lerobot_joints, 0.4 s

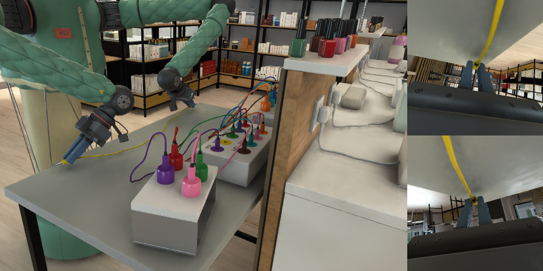R joints 102 40 -127 110 77 -107 -10, 681 -341 30, -12 -74 -66, 99 -17 2, 12. L joints 102 36 -129 122 83 -107 3, 580 275 29, -10 75 -66, -99 -13 0, 12. Torso joints 617. Camera 1424 -697 425, -57 72 -39, 77 63 4
{"right_j1.pos": 101.7, "right_j2.pos": 40.0, "right_j3.pos": -127.3, "right_j4.pos": 110.3, "right_j5.pos": 77.5, "right_j6.pos": -106.7, "right_j7.pos": -10.2, "right_grip.pos": 11, "left_j1.pos": 102.4, "left_j2.pos": 35.9, "left_j3.pos": -128.9, "left_j4.pos": 122.3, "left_j5.pos": 83.2, "left_j6.pos": -107.0, "left_j7.pos": 3.2, "left_grip.pos": 11, "t1.pos": 617.1}

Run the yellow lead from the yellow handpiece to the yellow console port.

{"right_j1.pos": 105.7, "right_j2.pos": 44.4, "right_j3.pos": -121.0, "right_j4.pos": 116.5, "right_j5.pos": 69.6, "right_j6.pos": -97.7, "right_j7.pos": -1.2, "right_grip.pos": 0, "left_j1.pos": 109.2, "left_j2.pos": 43.4, "left_j3.pos": -124.6, "left_j4.pos": 123.3, "left_j5.pos": 78.1, "left_j6.pos": -99.6, "left_j7.pos": 0.5, "left_grip.pos": 0, "t1.pos": 616.2}
